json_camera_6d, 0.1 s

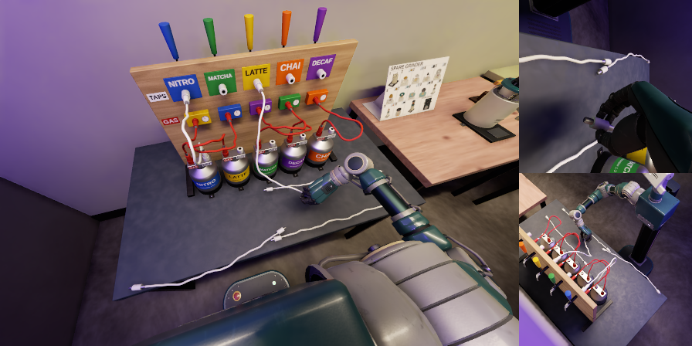R 191 85 694, -35 12 93, -61 72 -33, 11, tips 14 35 123, 24 60 125, 6 62 125, -10 43 56, -22 42 51. Base. Head -16 56. Camera 721, 0 -56 -83
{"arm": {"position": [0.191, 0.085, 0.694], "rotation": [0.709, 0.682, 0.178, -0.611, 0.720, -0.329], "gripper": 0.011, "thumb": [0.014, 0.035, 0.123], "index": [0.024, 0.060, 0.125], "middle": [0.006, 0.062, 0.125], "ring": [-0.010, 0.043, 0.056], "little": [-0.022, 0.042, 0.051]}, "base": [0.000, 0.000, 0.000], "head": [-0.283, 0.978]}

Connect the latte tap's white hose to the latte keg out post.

{"arm": {"position": [0.167, 0.069, 0.684], "rotation": [0.686, 0.724, 0.070, -0.706, 0.686, -0.175], "gripper": 0.000, "thumb": [0.019, 0.067, 0.108], "index": [0.021, 0.044, 0.118], "middle": [0.006, 0.044, 0.116], "ring": [-0.010, 0.043, 0.056], "little": [-0.021, 0.041, 0.051]}, "base": [0.000, 0.000, 0.000], "head": [-0.283, 0.977]}
